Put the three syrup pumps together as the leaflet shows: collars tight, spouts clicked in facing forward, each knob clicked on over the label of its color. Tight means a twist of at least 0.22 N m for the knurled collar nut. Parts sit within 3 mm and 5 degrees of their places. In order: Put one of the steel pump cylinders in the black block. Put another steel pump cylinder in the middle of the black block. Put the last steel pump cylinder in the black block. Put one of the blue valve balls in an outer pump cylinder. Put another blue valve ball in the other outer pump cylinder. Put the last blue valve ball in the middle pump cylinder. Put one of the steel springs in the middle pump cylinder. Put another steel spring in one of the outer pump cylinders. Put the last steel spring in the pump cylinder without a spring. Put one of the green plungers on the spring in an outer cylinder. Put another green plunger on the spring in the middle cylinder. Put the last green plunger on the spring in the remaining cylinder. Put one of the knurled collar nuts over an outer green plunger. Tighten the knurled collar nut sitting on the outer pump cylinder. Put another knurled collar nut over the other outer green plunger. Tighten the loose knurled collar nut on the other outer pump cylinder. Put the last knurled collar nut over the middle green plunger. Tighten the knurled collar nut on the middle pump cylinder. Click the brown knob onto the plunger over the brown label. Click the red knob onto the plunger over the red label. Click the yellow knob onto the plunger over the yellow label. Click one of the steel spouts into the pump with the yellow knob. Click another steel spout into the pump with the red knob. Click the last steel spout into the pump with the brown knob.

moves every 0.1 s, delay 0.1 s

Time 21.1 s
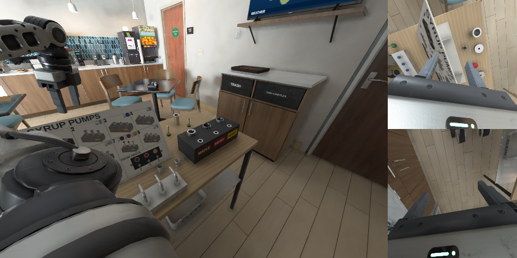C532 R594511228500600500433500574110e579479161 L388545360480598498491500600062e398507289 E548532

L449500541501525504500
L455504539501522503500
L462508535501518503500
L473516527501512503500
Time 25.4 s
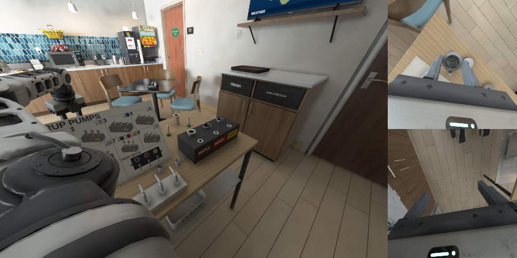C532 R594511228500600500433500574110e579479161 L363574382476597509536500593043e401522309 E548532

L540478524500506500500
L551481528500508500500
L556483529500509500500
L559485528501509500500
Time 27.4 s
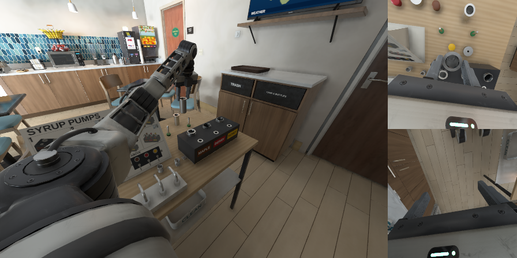C532 R594511228500600500433500574110e579479161 L486556412485597521584501555043e461537347 E548532

L555513489501508500500
L543517490500506500500
L531520492499504500500
L518519496
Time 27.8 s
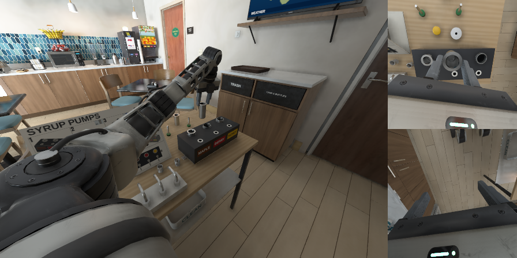C532 R594511228500600500433500574110e579479161 L513562407488596524590500543043e474540346 E548532

L507514498500501499500
L501507499
hold
L500500500
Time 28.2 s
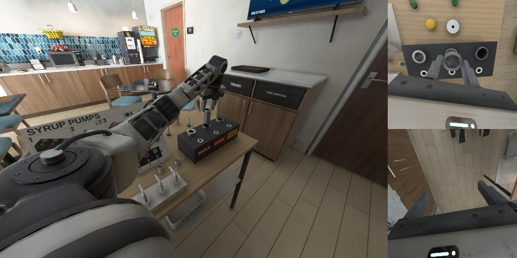C532 R594511228500600500433500574110e579479161 L518568406489597523591500541043e476543346 E548532

hold
L500500500
L501504500
L502508501
L502510500
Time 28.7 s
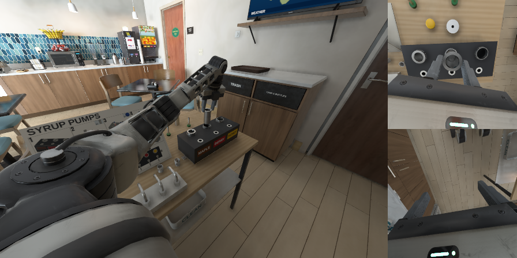C532 R594511228500600500433500574110e579479161 L518569406490597523591500541043e476543346 E548532

L500511500
L499514500
L500519500
L500525500
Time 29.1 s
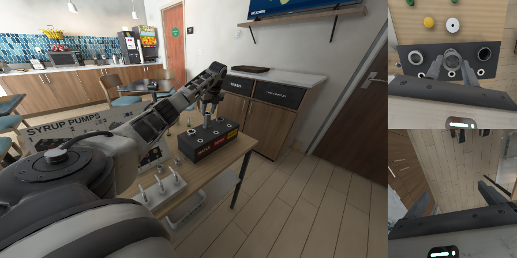C532 R594511228500600500433500574110e579479161 L518574406490597523591500541043e476546346 E548532

L500527500
L500524500
L500519500
L500513500
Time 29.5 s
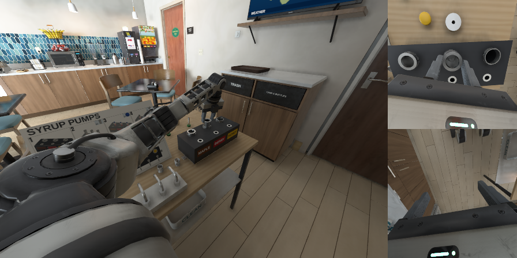C532 R594511228500600500433500574110e579479161 L518584406490597523591500541043e474551345 E548532

L500508500
L500504500
hold
hold
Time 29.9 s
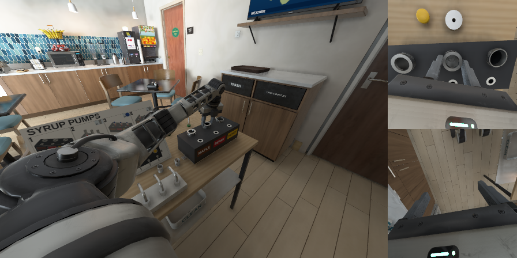C532 R594511228500600500433500574110e579479161 L518589406490597523591500541043e473553344 E548532

L500499500500500500510
hold
hold
hold
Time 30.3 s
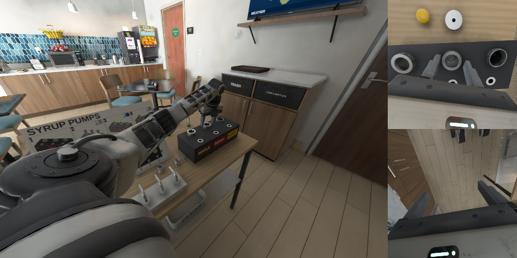C532 R594511228500600500433500574110e579479161 L518589406490597523591500541053e473553344 E548532

hold
L500493500
L500485500
L500476500
L500473500500500500509
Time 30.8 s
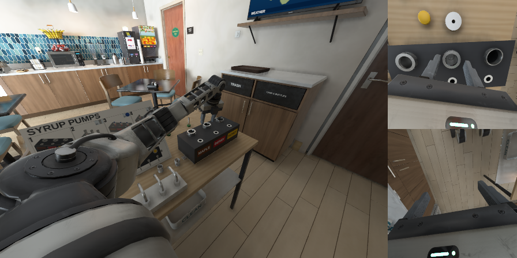C532 R594511228500600500433500574110e579479161 L518585406490597523591500541053e474552345 E548532

L500477500
L500485500
L500492500
hold
